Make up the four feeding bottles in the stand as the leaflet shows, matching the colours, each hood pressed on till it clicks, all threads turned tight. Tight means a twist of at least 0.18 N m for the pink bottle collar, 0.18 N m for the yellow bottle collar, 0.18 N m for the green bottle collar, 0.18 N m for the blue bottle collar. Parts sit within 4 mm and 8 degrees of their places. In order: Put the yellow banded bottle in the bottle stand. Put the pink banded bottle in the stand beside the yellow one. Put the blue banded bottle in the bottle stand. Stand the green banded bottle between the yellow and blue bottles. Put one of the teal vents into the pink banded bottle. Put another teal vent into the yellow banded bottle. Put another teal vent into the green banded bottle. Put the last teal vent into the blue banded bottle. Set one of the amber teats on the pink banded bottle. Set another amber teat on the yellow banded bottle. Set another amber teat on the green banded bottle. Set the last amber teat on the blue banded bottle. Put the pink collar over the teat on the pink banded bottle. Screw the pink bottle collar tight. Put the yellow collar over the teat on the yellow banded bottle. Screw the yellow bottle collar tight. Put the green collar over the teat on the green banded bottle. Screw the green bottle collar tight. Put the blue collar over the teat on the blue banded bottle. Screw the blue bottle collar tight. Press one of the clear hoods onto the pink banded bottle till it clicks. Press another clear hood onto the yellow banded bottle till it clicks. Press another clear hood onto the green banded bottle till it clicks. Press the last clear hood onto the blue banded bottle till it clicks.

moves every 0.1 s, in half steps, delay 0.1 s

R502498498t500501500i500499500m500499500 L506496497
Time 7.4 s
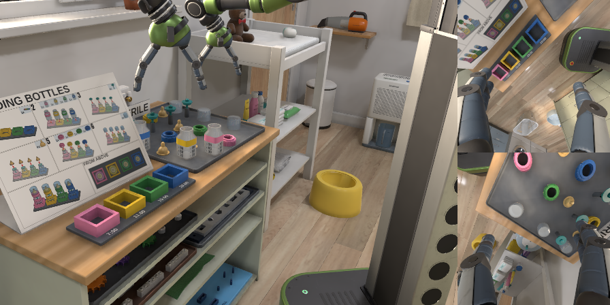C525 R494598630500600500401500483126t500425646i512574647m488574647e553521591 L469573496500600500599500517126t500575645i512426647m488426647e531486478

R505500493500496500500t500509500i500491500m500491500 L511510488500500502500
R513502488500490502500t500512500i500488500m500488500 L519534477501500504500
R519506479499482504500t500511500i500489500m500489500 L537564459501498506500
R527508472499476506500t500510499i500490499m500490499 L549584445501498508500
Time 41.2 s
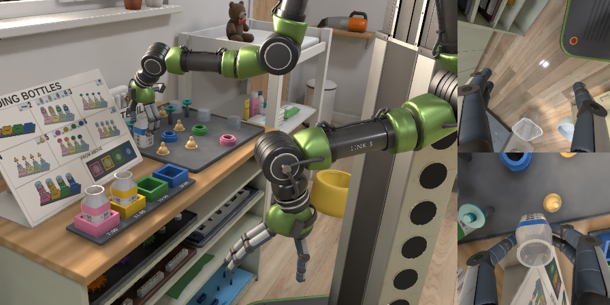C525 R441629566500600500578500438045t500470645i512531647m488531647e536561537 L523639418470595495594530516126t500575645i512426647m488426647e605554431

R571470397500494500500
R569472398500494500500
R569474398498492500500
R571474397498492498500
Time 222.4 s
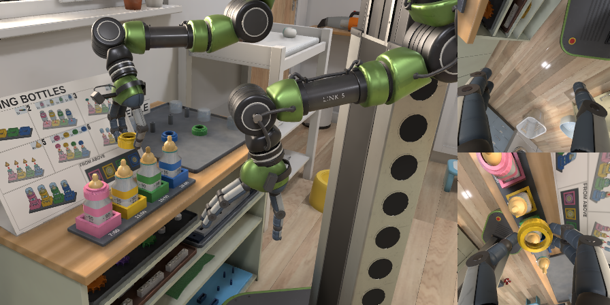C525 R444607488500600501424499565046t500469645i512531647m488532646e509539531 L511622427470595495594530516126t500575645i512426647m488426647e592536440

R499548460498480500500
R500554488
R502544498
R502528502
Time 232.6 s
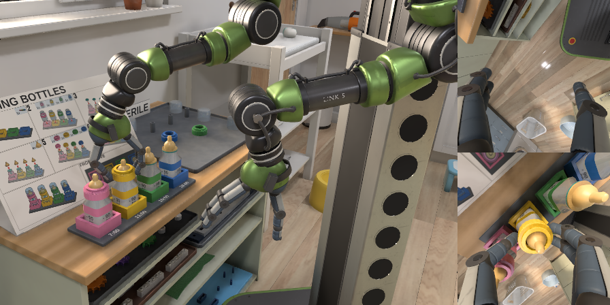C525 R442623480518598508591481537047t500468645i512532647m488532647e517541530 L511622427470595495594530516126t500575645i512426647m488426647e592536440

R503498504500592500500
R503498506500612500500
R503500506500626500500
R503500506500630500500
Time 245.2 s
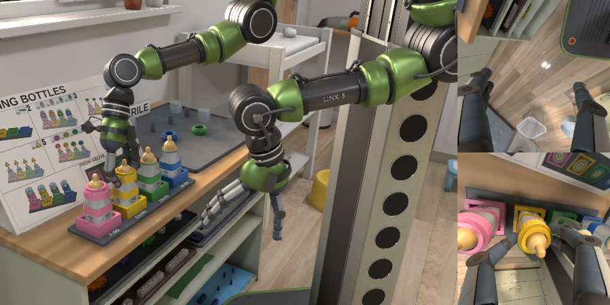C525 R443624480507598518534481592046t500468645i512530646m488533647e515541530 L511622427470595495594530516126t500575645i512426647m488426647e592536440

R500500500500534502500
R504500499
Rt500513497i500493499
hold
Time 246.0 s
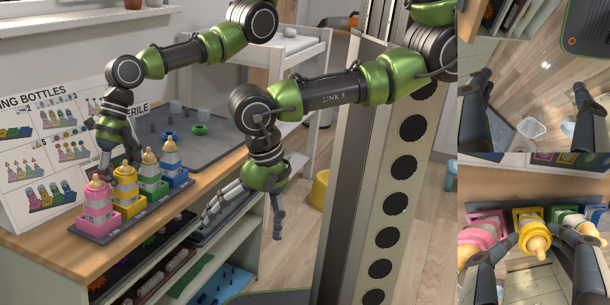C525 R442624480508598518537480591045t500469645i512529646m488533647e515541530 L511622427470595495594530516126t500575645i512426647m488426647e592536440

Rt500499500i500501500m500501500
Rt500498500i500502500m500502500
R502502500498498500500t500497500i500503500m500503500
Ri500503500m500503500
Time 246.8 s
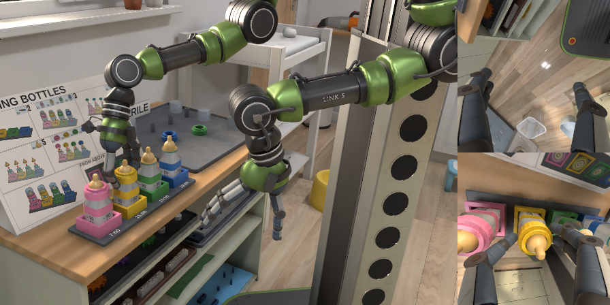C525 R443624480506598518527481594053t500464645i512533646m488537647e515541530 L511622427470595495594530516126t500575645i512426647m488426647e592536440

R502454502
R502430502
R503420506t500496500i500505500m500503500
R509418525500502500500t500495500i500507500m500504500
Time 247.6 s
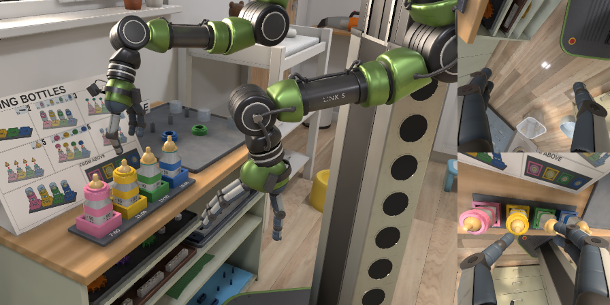C525 R446605492505599516530484594064t500459645i512540646m488540647e526543538 L511622427470595495594530516126t500575645i512426647m488426647e592536440

R538518628496506501500
R538522628496506503500
R538524626496506503500
R538524626498506502500
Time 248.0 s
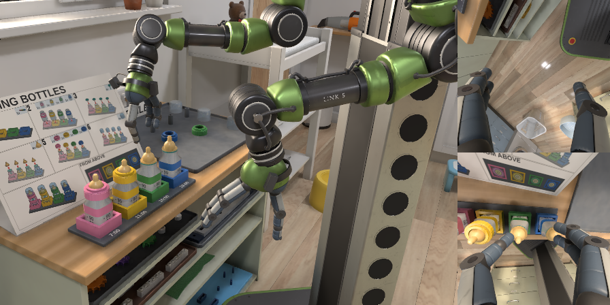C525 R452608514505599512533487593064t500459645i512540646m488540647e539544544 L511622427470595495594530516126t500575645i512426647m488426647e592536440

R538524626498506500500
R540524626496506501500
R538524626496506503500
R538524626496506503500
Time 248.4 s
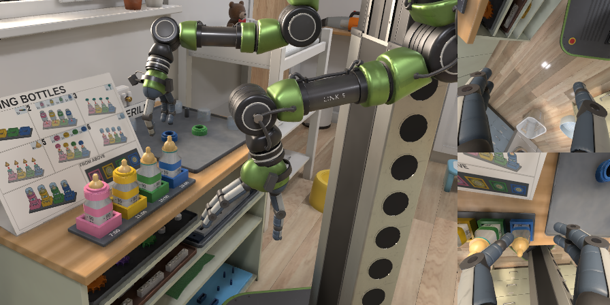C525 R459612536504600509537490592064t500459645i512540646m488540647e548543542 L511622427470595495594530516126t500575645i512426647m488426647e592536440

R538524626498506502500
R536524626498506502500
R538524626498506502500
R538524626498506500500
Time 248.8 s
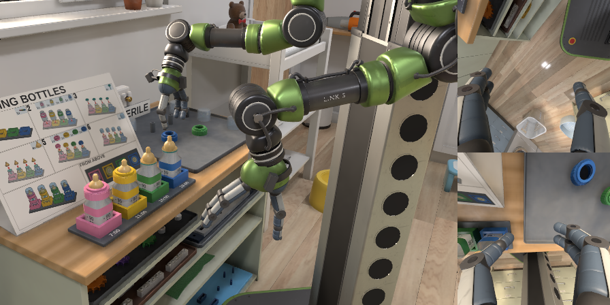C525 R465617558503600506540493591064t500459645i512540646m488540647e549543538 L511622427470595495594530516126t500575645i512426647m488426647e592536440

R536524628498506500500
R536524628498506500500
R536524628498506500500
R536524628498506500500
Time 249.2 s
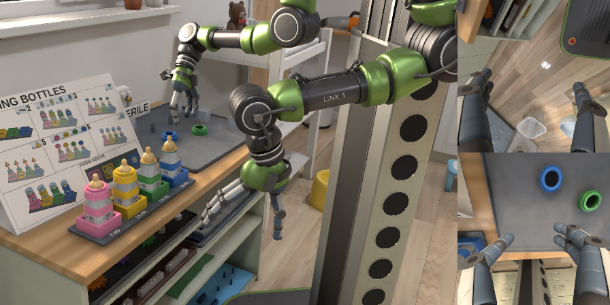C525 R471621580502600503544496590064t500459645i512540646m488540647e541544539 L511622427470595495594530516126t500575645i512426647m488426647e592536440

R536524628498506500500
R538526628498506500500
R535526624498506500500
R531530607498506500500
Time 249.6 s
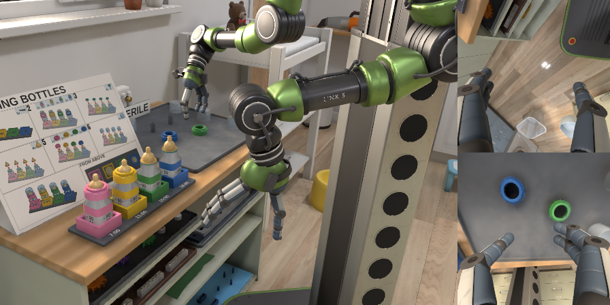C525 R478626602500600501547499588064t500459645i512540646m488540647e532544549 L511622427470595495594530516126t500575645i512426647m488426647e592536440

R524534584498504500500
R515536548
R507532523
R503524506
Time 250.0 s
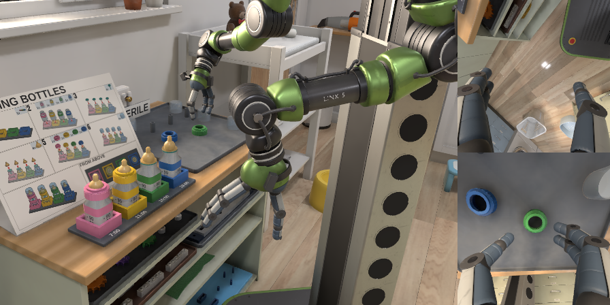C525 R481632613500600500549500587064t500459645i512540646m488540647e528542559 L511621427470595495594530516126t500575645i512426647m488426647e592536440

R502514500
hold
hold
hold
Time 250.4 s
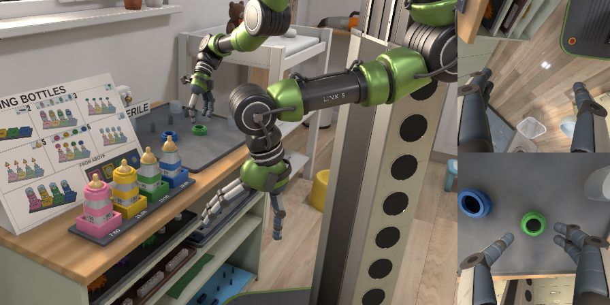C525 R481634613500600500549500587064t500459645i512540646m488540647e527542560 L511622427470595495594530516126t500575645i512426647m488426647e592536440

hold
hold
R499498496
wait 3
R500520498
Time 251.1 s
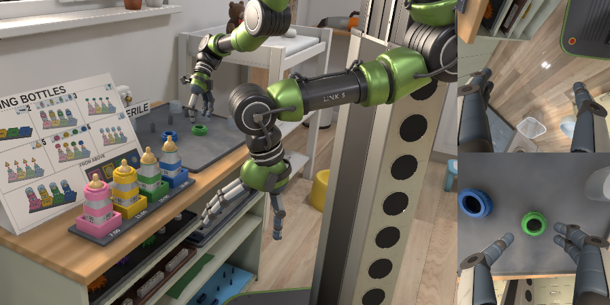C525 R481634613500600500549500587064t500459645i512540646m488540647e527542560 L511622427470595495594530516126t500575645i512426647m488426647e592536440

R498542498500500502500
R498556498
R498556500t500504500i500496500m500496499
R500544500t500505500i500495500m500495499
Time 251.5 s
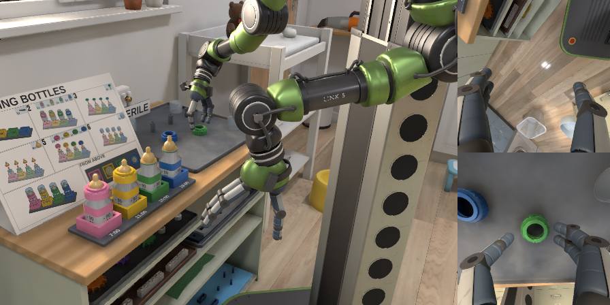C525 R480642613500600500549500587064t500459645i512540646m488540647e525541564 L511622427470595495594530516126t500575645i512426647m488426647e592536440

R502528500m500495500
R502514498t500505500i500495500m500495500
Rt500505500i500495500m500495500
Rt500505500i500495500m500495500
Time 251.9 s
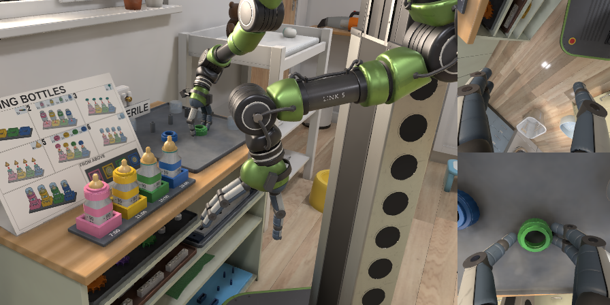C525 R480646613500600500549500587052t500465645i512534646m488534646e523540567 L511622427470595495594530516126t500575645i512426647m488426647e592536440

Rt500505500i500495500m500495500
Rt500501500i500499500m500500501
Rt500505499i500496499m500497499
Rt500510498i500493499m500493499
R500494498t500514497i500490498m500490498
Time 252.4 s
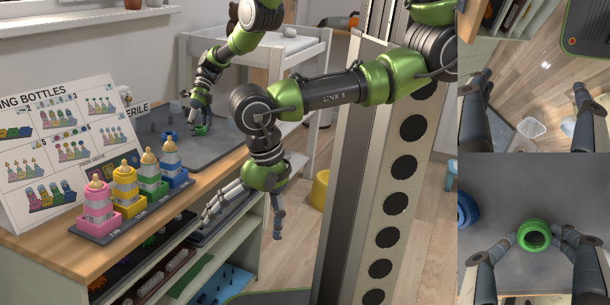C525 R480646613500600500549500587049t500467645i512532647m488532647e523540567 L511622427470595495594530516126t500575645i512426647m488426647e592536440

R499476496500496500500
R496454488500490500500t500513497i500489498m500489498
R486434459500478500500
R474424427500466500500
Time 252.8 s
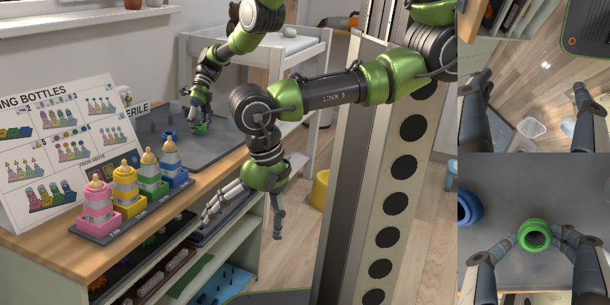C525 R479641612500600500546500589046t500468645i512532646m488532646e525541562 L511622427470595495594530516126t500575645i512426647m488426647e592536440

R462432398500460500500
R456446383500456500500
R453458375498456500500
R452464373498456500500
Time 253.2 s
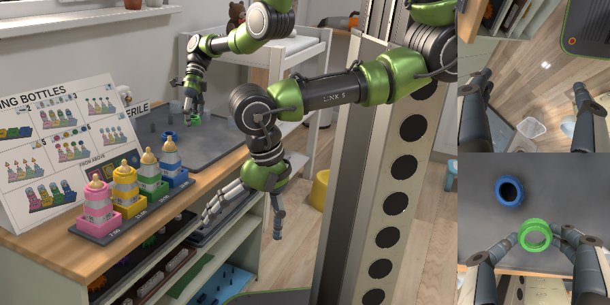C525 R473630595500600501523499597046t500468645i512532646m488532646e530544550 L511622427470595495594530516126t500575645i512426647m488426647e592536440

R454466373498456500500
R454466373498456500500
R456466373498456500500
R456466371498456502500
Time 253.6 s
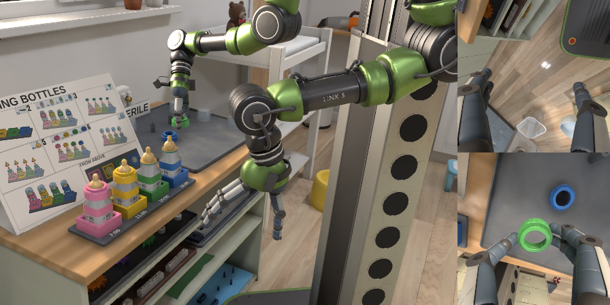C525 R465624573500600501497499600046t500468645i512532646m488532646e534544545 L511622427470595495594530516126t500575645i512426647m488426647e592536440

R460466370498456502500
R462466370498456500500
R464464370498456500500
R468464369498458500500
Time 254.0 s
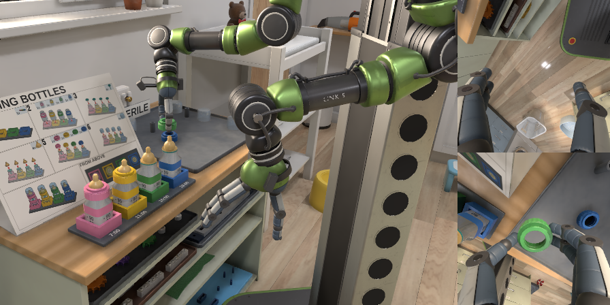C525 R457619551500600501471499596046t500468645i512532646m488532646e533544544 L511622427470595495594530516126t500575645i512426647m488426647e592536440

R476464366498458500500
R481464365498456500500
R489466364496456501500
R500468365496456501500
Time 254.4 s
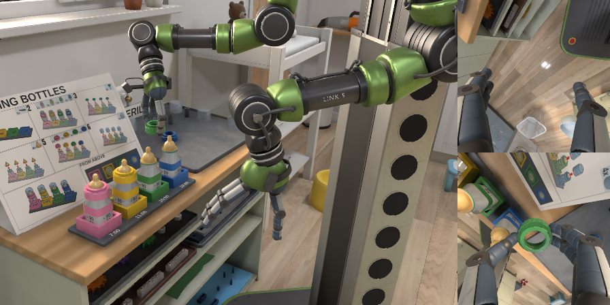C525 R453612528500600501448499585046t500468645i512532646m488532646e529544543 L511622427470595495594530516126t500575645i512426647m488426647e592536440

R506470364498456500500
R508480370498458500500
R509510402498468498500
R506540441498482498500
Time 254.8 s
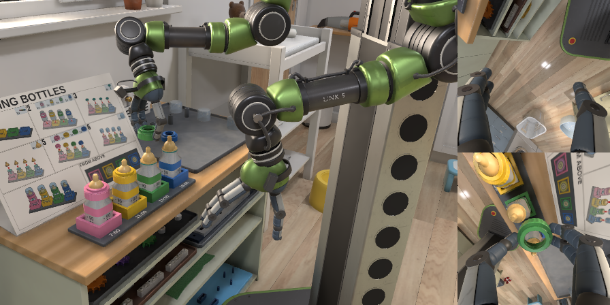C525 R454608505499600501428499569046t500468645i512532646m488532646e523543539 L511622427470595495594530516126t500575645i512426647m488426647e592536440

R503552475498492500500
R501544494
R502528500
R502516500
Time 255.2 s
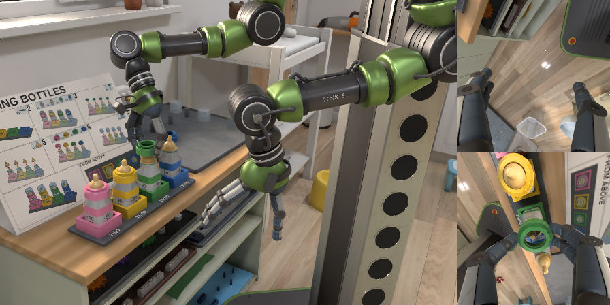C525 R454616500500600500424499565046t500468645i512532646m488532646e521543538 L511622427470595495594530516126t500575645i512426647m488426647e592536440

hold
R500502500
hold
hold
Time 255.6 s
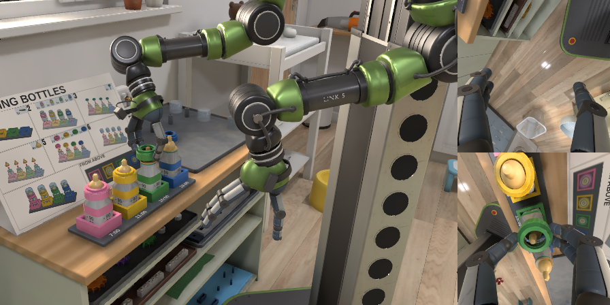C525 R454618500499600500424499565046t500468645i512532646m488532646e521542538 L511622427470595495594530516126t500575645i512426647m488426647e592536440

hold
hold
hold
R502498502
R504498501
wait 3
R504504499500500498500
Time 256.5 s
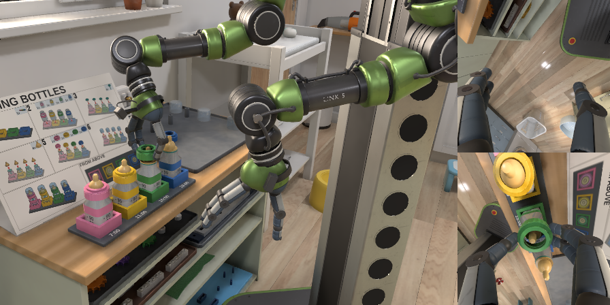C525 R454618500499600500424500565046t500468645i512532646m488532646e521543538 L511622427470595495594530516126t500575645i512426647m488426647e592536440

R508510497500502498500
R508514497500510498500
R506514497500520500500
R502512500500530500500
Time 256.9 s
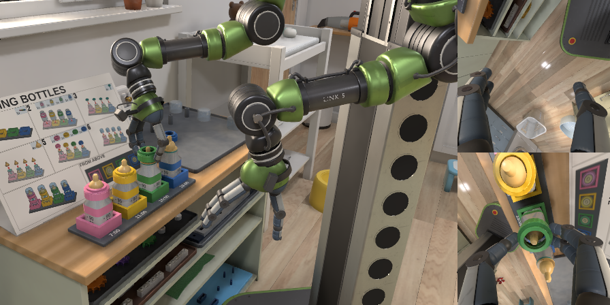C525 R455619500500600500426500567046t500468645i512532646m488532646e521543538 L511622427470595495594530516126t500575645i512426647m488426647e592536440

R502512500500536500500
R502510500500540500500
R502508502500546500500
R500506502500558500500
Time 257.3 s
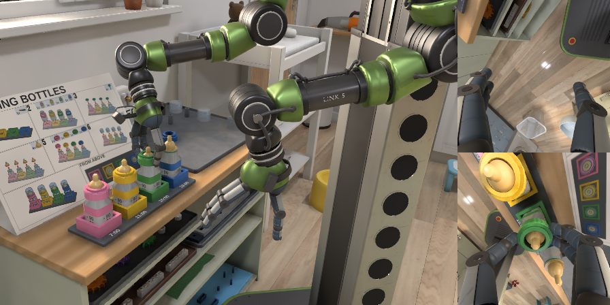C525 R455621499501600500442500582046t500468645i512532646m488532646e524543539 L511622427470595495594530516126t500575645i512426647m488426647e592536440

R500504500500572502500
R502502500500586502500
R502500500500598502500
R500500500500604500500
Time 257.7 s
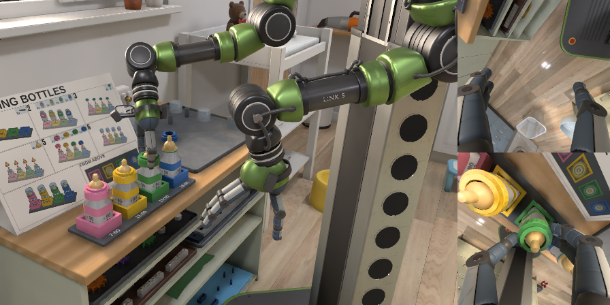C525 R455622499501600501483500598046t500469645i512532646m488532646e532544542 L511622427470595495594530516126t500575645i512426647m488426647e592536440

R500500500498606500500
R500500500498606502500
R500500500500604502500
R500500500500596502500
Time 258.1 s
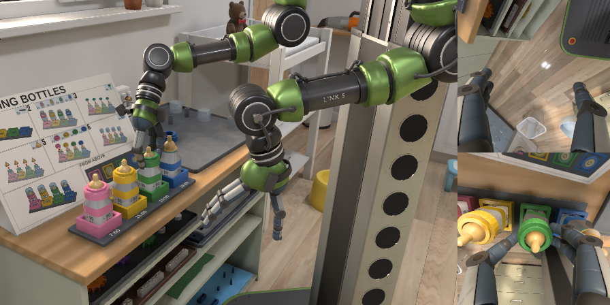C525 R454622500501600500545499589046t500468645i512532646m488532646e541544544 L511622427470595495594530516126t500575645i512426647m488426647e592536440

R500500500500584502500
R502500500500556502500
hold
R500500500500510502500
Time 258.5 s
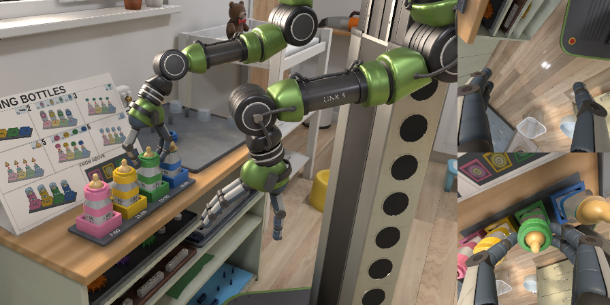C525 R454622500501600500579499561046t500469645i512532646m488532646e543544546 L511622427470595495594530516126t500575645i512426647m488426647e592536440

hold
hold
hold
hold
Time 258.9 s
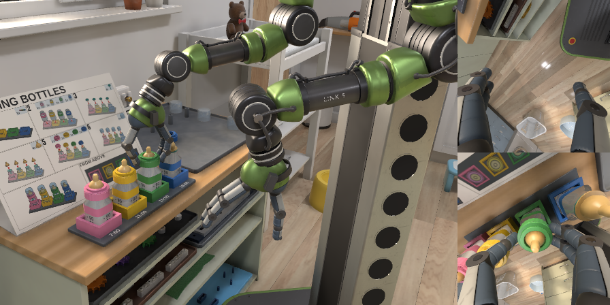C525 R454622500500600500581500559049t500467645i512533646m488533647e543544546 L511622427470595495594530516126t500575645i512426647m488426647e592536440

hold
Rt500506499i500494499m500494499
Rt500499500i500499500m500499500
Rt500498500i500502500m500502500
Rt500497500i500503500m500503500
Rt500497500i500504500m500504500
Rt500495500i500505500m500505500
Rt500495500
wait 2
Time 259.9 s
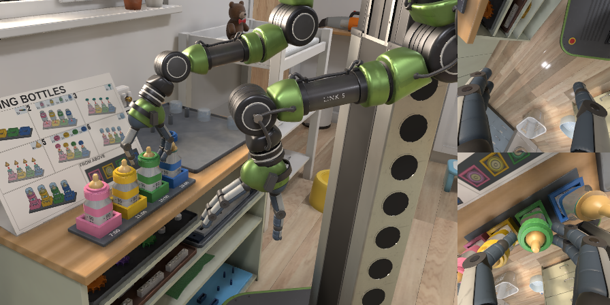C525 R454622500500600500581500559059t500462645i512538646m488538647e543544546 L511622427470595495594530516126t500575645i512426647m488426647e592536440

hold
R502500500502484498500
R502500500507458493500
R502500498513426488500
R500500498516398488500
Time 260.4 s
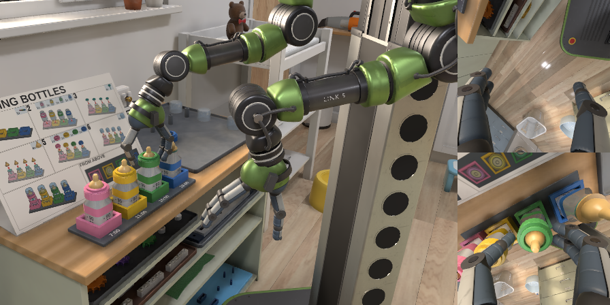C525 R454623500502600503571496570061t500461645i512538646m488538647e540544545 L511622427470595495594530516126t500575645i512426647m488426647e592536440

R501500496519380489500
R503500495519372491500
R503498495516370496500
R504498499510370499500
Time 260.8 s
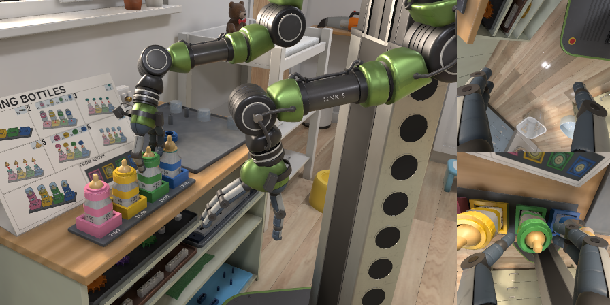C525 R455623499502599515519485597061t500461645i512538646m488538647e533544542 L511622427470595495594530516126t500575645i512426647m488426647e592536440

R504498501502370500500
R506500503500370500500
R504498501498370498500
R505500503500370498500
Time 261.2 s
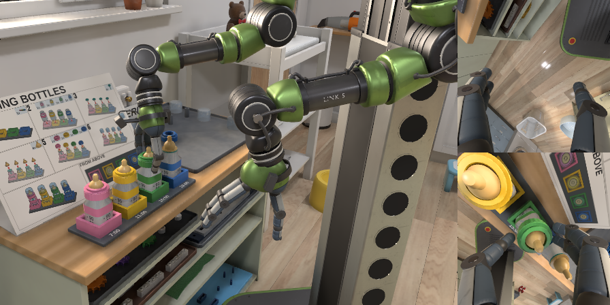C525 R455623500487598515437481575061t500461645i512538646m488538647e527543539 L511622427470595495594530516126t500575645i512426647m488426647e592536440

R503498504500370498500
R503498504500372500500
R503498504500372500500
R501498504500372500500
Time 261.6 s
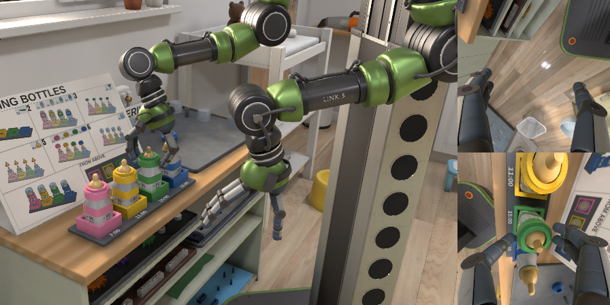C525 R455623500481598501402481509061t500461645i512538646m488538647e524543537 L511622427470595495594530516126t500575645i512426647m488426647e592536440

R501500504502370500500
R501500504502370500500
R501500504502370500500
R501498504500370500500
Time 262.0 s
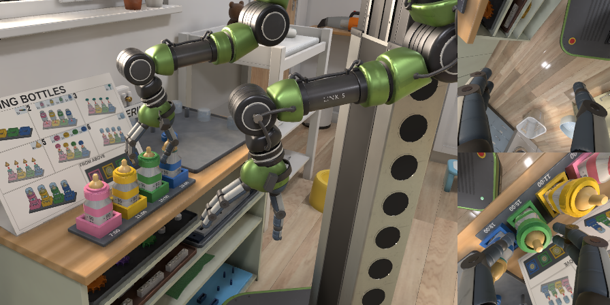C525 R455623500484598489418480446061t500461645i512538646m488538647e523543536 L511622427470595495594530516126t500575645i512426647m488426647e592536440

R501498504500370500500
R498498502500370500500
R498498500500370500500
R498500500502370500500
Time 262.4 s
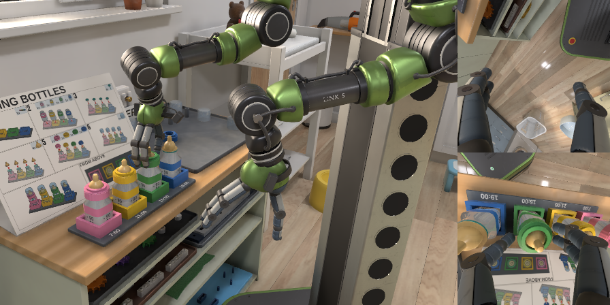C525 R454623500498598480490480403061t500461645i512538646m488538647e526543537 L511622427470595495594530516126t500575645i512426647m488426647e592536440

R500500500500370502500
R498500498500372502500
R498498498500372502500
R500498498500372502500
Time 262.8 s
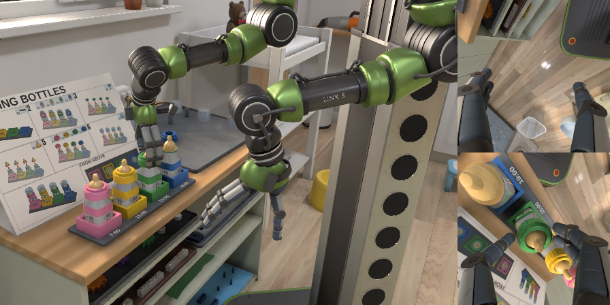C525 R454623500513598485561480424061t500461645i512538646m488538647e530544539 L511622427470595495594530516126t500575645i512426647m488426647e592536440

R500498498498370502500
R500500498498370502500
R500500498498380502500
R500498498498396502500
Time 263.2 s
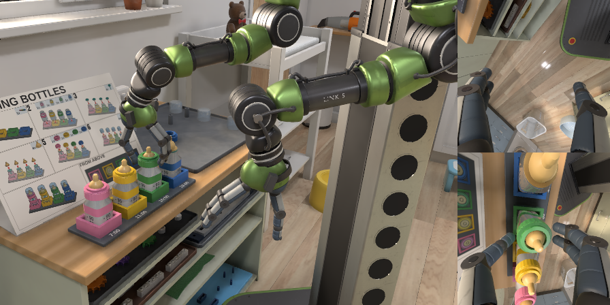C525 R454623500520598498597480489061t500461645i512538646m488538647e533544541 L511622427470595495594530516126t500575645i512426647m488426647e592536440

R500498500500424502500
R502498500500456502500
hold
hold
